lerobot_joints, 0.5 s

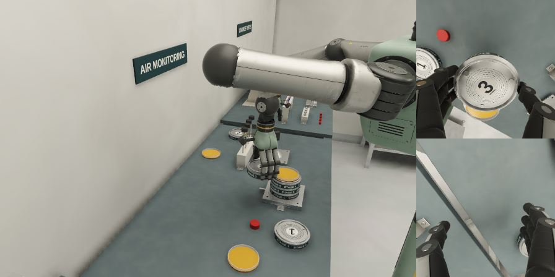R joints 91 24 -126 45 -64 25 27, 677 -341 79, -1 1 -100, 1 100 1, 124, tips 0 -72 145, 23 70 147, 0 70 147, -23 70 147. L joints 103 42 -115 130 -72 -2 -36, 391 182 144, -1 0 -100, 85 -53 -1, 101, tips 0 62 145, 23 -53 147, 0 -57 147, -23 -54 147. Torso joints 779. Base. Camera -90 949 681, 63 -65 -43, -72 -70 -1
{"right_j1.pos": 91.1, "right_j2.pos": 24.1, "right_j3.pos": -125.6, "right_j4.pos": 45.0, "right_j5.pos": -64.1, "right_j6.pos": 25.4, "right_j7.pos": 26.8, "right_grip.pos": 98, "right_thumb_x.pos": 0.0, "right_thumb_y.pos": -72.2, "right_thumb_z.pos": 144.5, "right_index_x.pos": 23.0, "right_index_y.pos": 70.4, "right_index_z.pos": 146.9, "right_middle_x.pos": 0.0, "right_middle_y.pos": 69.6, "right_middle_z.pos": 146.7, "right_ring_x.pos": -23.0, "right_ring_y.pos": 69.8, "right_ring_z.pos": 146.9, "left_j1.pos": 103.4, "left_j2.pos": 41.7, "left_j3.pos": -114.6, "left_j4.pos": 130.0, "left_j5.pos": -71.7, "left_j6.pos": -2.0, "left_j7.pos": -36.1, "left_grip.pos": 80, "left_thumb_x.pos": 0.0, "left_thumb_y.pos": 61.7, "left_thumb_z.pos": 145.3, "left_index_x.pos": 23.0, "left_index_y.pos": -52.9, "left_index_z.pos": 146.7, "left_middle_x.pos": 0.0, "left_middle_y.pos": -57.4, "left_middle_z.pos": 146.7, "left_ring_x.pos": -23.0, "left_ring_y.pos": -53.6, "left_ring_z.pos": 146.6, "t1.pos": 779.3, "forward.pos": 0.0, "left.pos": 0.0, "turn_left.pos": 0.0}

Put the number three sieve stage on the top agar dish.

{"right_j1.pos": 91.4, "right_j2.pos": 24.3, "right_j3.pos": -125.4, "right_j4.pos": 45.3, "right_j5.pos": -64.3, "right_j6.pos": 25.3, "right_j7.pos": 26.8, "right_grip.pos": 98, "right_thumb_x.pos": 0.0, "right_thumb_y.pos": -72.7, "right_thumb_z.pos": 144.8, "right_index_x.pos": 23.0, "right_index_y.pos": 70.4, "right_index_z.pos": 146.9, "right_middle_x.pos": 0.0, "right_middle_y.pos": 70.2, "right_middle_z.pos": 146.6, "right_ring_x.pos": -23.0, "right_ring_y.pos": 69.8, "right_ring_z.pos": 147.0, "left_j1.pos": 103.9, "left_j2.pos": 24.6, "left_j3.pos": -112.6, "left_j4.pos": 135.0, "left_j5.pos": -68.9, "left_j6.pos": -2.3, "left_j7.pos": -14.5, "left_grip.pos": 69, "left_thumb_x.pos": 0.0, "left_thumb_y.pos": 39.1, "left_thumb_z.pos": 146.7, "left_index_x.pos": 23.0, "left_index_y.pos": -42.0, "left_index_z.pos": 146.9, "left_middle_x.pos": 0.0, "left_middle_y.pos": -42.2, "left_middle_z.pos": 147.6, "left_ring_x.pos": -23.0, "left_ring_y.pos": -42.1, "left_ring_z.pos": 146.8, "t1.pos": 777.6, "forward.pos": 0.0, "left.pos": 0.0, "turn_left.pos": 0.0}
